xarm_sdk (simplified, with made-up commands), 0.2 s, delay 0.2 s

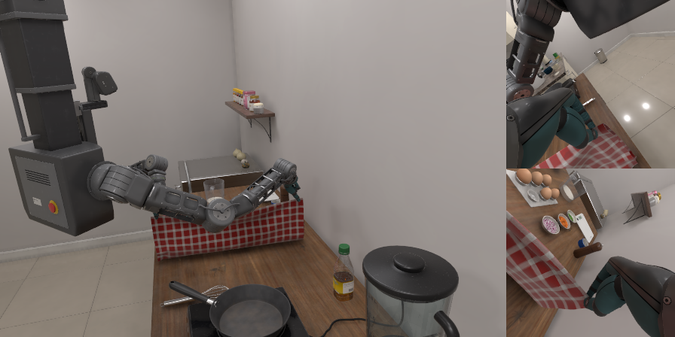R 704 -529 218, 34 -36 -87, 72 69 -1, 0, tips 15 41 123, 16 55 124, 6 46 62, -10 44 56. L 285 -95 221, -2 -1 -100, 72 69 -3, 0, tips 16 -40 123, 17 -54 124, 7 -45 63, -10 -43 56. Base. Camera -614 -1200 827, 79 54 -30, 55 -83 -5
right.set_servo_cartesian([703.7, -529.2, 218.5, -179.7, 29.4, 134.1])
right.set_gripper_position(0)
right.move_thumb(15.4, 41.0, 123.0)
right.move_index(16.2, 55.3, 124.4)
right.move_middle(6.4, 45.6, 62.1)
right.move_ring(-10.0, 43.7, 55.7)
left.set_servo_cartesian([284.9, -94.8, 221.0, -178.6, -0.3, 133.6])
left.set_gripper_position(0)
left.move_thumb(15.5, -40.3, 122.8)
left.move_index(16.7, -53.7, 123.9)
left.move_middle(6.7, -44.9, 62.8)
left.move_ring(-10.1, -42.7, 56.2)
base.move(0.0, 0.0, 0.0)

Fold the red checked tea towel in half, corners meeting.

right.set_servo_cartesian([663.5, -567.3, 183.1, -182.5, 29.0, 132.6])
right.move_thumb(16.4, 54.0, 118.0)
right.move_index(18.2, 41.3, 118.5)
right.move_middle(6.4, 45.7, 62.1)
right.move_ring(-10.0, 43.7, 55.8)
left.set_servo_cartesian([245.0, -132.1, 186.6, -181.1, -0.2, 133.4])
left.move_thumb(19.5, -71.1, 106.7)
left.move_index(22.6, -24.6, 106.8)
left.move_middle(6.7, -45.0, 63.1)
left.move_ring(-10.1, -42.0, 56.1)
